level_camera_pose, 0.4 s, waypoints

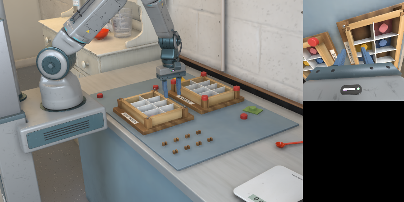R 51 637 1557, 2 100 1, -93 2 -36, 46. Base. Camera 742, -2 39 92, 100 5 0
R513659639502600501407502464046 B500500500

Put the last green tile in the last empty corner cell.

R542659640506600505401506508046
